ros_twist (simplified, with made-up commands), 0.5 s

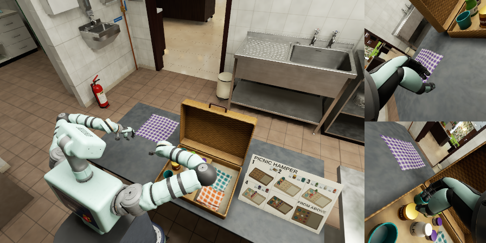R 439 -153 987, 0 0 -100, 96 29 0, 20, tips 13 23 105, 18 56 105, 3 55 105. L 440 147 986, 0 0 -100, -95 30 0, 20, tips 13 -23 104, 18 -55 105, 4 -55 105. Base. Camera -121 -589 1944, 62 36 -70, 47 -88 -5

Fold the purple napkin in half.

right_twist: {linear: {x: 0.000, y: 0.001, z: 0.000}, angular: {x: 0.00, y: 0.00, z: 0.00}}
right_gripper: {position: 0.020}
right_thumb: {thumb_x: 0.000, thumb_y: 0.000, thumb_z: 0.000}
right_index: {index_x: 0.000, index_y: 0.000, index_z: 0.000}
right_middle: {middle_x: 0.000, middle_y: 0.000, middle_z: 0.000}
left_twist: {linear: {x: 0.000, y: 0.001, z: 0.000}, angular: {x: 0.00, y: 0.00, z: 0.00}}
left_gripper: {position: 0.019}
left_thumb: {thumb_x: 0.000, thumb_y: 0.000, thumb_z: 0.000}
left_index: {index_x: 0.000, index_y: 0.000, index_z: 0.000}
left_middle: {middle_x: 0.000, middle_y: 0.000, middle_z: 0.000}
cmd_vel: {linear: {x: 0.006, y: 0.213}, angular: {z: 0.000}}
